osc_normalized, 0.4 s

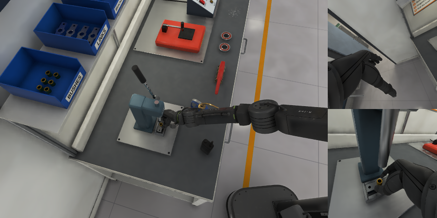R 606 -506 61, 50 22 -84, 41 -91 0, 14, tips 13 20 105, 13 58 106, 5 37 60, -8 34 53, -18 33 49. L 498 -21 581, 0 0 -100, -100 0 0, 81, tips 13 10 103, 18 -89 104, 3 -89 105, -11 -90 102, -24 -88 86. Camera 566 -98 1058, 2 -44 -90, -99 8 -6

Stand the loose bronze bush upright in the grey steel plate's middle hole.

[-0.131, -0.041, 0.050, 0.000, 0.000, 0.000, 0.39, -0.001, -0.046, 0.000, 0.000, 0.040, 0.000, 0.000, 0.000, 0.007, 0.000, -0.007, 0.012, 0.000, 0.000, 0.000, 0.000, 0.000, 0.000, 0.000, 0.000, 0.000, -1.00, 0.000, 0.000, 0.000, 0.000, 0.000, 0.000, 0.000, 0.000, 0.000, 0.000, 0.000, 0.000, 0.000, 0.000, 0.000]
